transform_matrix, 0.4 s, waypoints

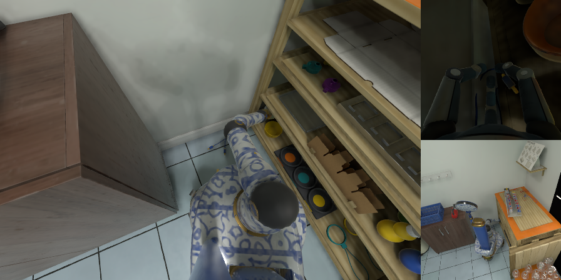R 719 -248 105, 62 -60 -51, -53 17 -83, 19, tips 0 -18 146, 15 8 146, -15 9 146. Base. Head 3 63. Camera 3 154 1014, 45 2 -89, 5 -100 0
matrix: -0.584 -0.527 0.617 0.719 -0.784 0.172 -0.596 -0.248 0.208 -0.832 -0.514 0.105; gripper: 0.019; thumb: 0.000 -0.018 0.146; index: 0.015 0.008 0.146; middle: -0.015 0.009 0.146
base: 0.000 0.000 0.000
head: 0.051 1.098

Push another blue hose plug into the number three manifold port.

matrix: -0.584 -0.558 0.590 0.727 -0.790 0.221 -0.572 -0.258 0.189 -0.800 -0.569 0.095; thumb: 0.000 -0.017 0.146; index: 0.015 0.009 0.146
head: 0.049 1.098
